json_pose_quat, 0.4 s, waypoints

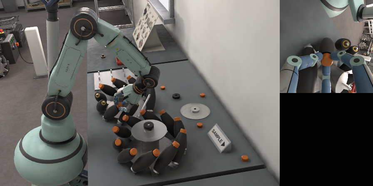R 225 87 115, -58 37 -72, -12 84 53, 20, tips 0 -17 145, 16 9 146, -16 9 146. Base. Camera 273 -1148 895, 3 86 -51, 99 -8 -7
{"arm": {"position": [0.225, 0.087, 0.115], "rotation": [0.278, 0.142, -0.918, -0.246], "gripper": 0.020, "thumb": [0.000, -0.017, 0.145], "index": [0.016, 0.009, 0.146], "middle": [-0.016, 0.009, 0.146]}, "base": [0.000, 0.000, 0.000]}

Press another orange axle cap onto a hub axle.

{"arm": {"position": [0.233, 0.082, 0.123], "rotation": [0.286, 0.142, -0.915, -0.246], "gripper": 0.029, "thumb": [0.000, -0.022, 0.146], "index": [0.020, 0.011, 0.146], "middle": [-0.020, 0.011, 0.146]}}
